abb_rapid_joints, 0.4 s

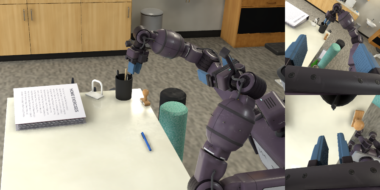R joints 25 107 22 77 -78 101 -115, 604 -626 183, 18 0 -98, -89 -43 -16, 22. L joints 112 18 -4 123 62 -89 -131, 473 -66 421, 28 -96 -7, -91 -29 28, 94. Torso joints 128. Camera 1036 1093 950, -24 -86 -45, -97 25 4
T_ROB_R: MoveAbsJ [25.0,107.2,21.6,77.2,-78.1,100.9,-115.4], vmax, fine, tool0;
T_ROB_R: g_MoveTo 22.0;
T_ROB_L: MoveAbsJ [112.5,17.7,-3.8,122.7,62.0,-88.9,-131.0], vmax, fine, tool0;
T_ROB_L: g_MoveTo 94.0;
Set_torso [128.0];

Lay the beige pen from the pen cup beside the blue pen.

T_ROB_R: MoveAbsJ [23.2,98.3,32.7,75.9,-103.4,99.6,-132.0], vmax, fine, tool0;
